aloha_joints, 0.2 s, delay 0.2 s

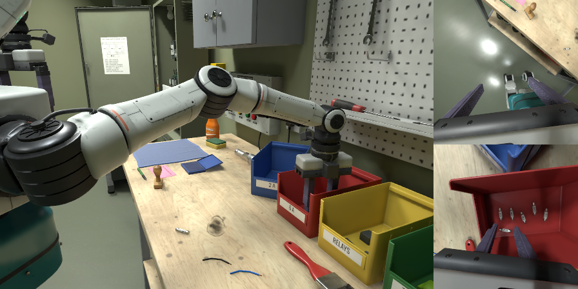R joints 105 17 126 47 51 73 96, 522 -570 38, 0 0 -100, 51 -86 0, 47. L joints 126 41 -81 115 -50 106 -98, 301 149 294, 0 0 -100, 0 -100 0, 128. Torso joints 386. Camera -202 -572 442, 89 35 -29, 37 -93 -1
[2.205, 0.718, -1.413, 2.010, -0.869, 1.846, -1.708, 1.00, 1.827, 0.295, 2.196, 0.822, 0.889, 1.273, 1.677, 0.37, 0.386]

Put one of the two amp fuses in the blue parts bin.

[2.205, 0.719, -1.413, 2.010, -0.869, 1.847, -1.708, 1.00, 1.967, 0.266, 2.170, 0.883, 0.851, 1.392, 1.510, 0.37, 0.386]
